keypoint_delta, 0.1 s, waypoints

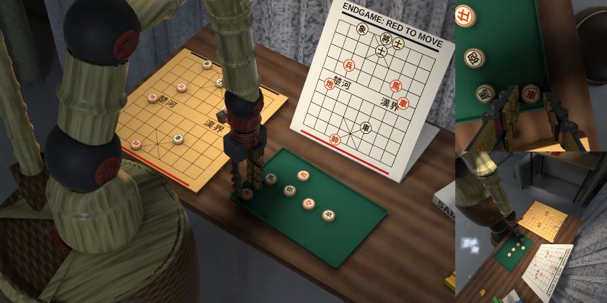R 1 1396 1142, 1 100 0, -76 0 -64, 35. Base. Camera 1449, -2 75 67, 100 3 0

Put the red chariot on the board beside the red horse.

R501500501499499501499499499 B500501500
